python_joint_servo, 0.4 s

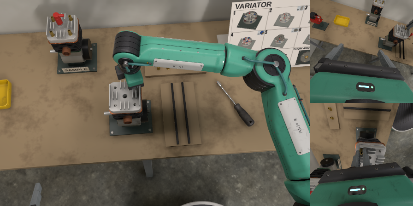R joints 104 19 -93 71 -78 96 159, 688 -77 248, 0 0 -100, -96 29 0, 9. L joints 50 58 -6 124 -105 95 20, 546 352 363, 72 -29 -64, -38 -93 -1, 110. Torso joints 557. Base. Camera 305 87 1113, 31 -20 -93, -55 -83 -1
right.servo_j([1.809, 0.325, -1.622, 1.238, -1.366, 1.667, 2.779])
right.gripper.move(0.009)
left.servo_j([0.874, 1.019, -0.102, 2.167, -1.831, 1.655, 0.349])
left.gripper.move(0.110)
torso.move(0.557)
base.move(0.000, 0.000, 0.000)

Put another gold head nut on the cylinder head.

right.servo_j([1.811, 0.324, -1.622, 1.234, -1.365, 1.670, 2.784])
right.gripper.move(0.026)
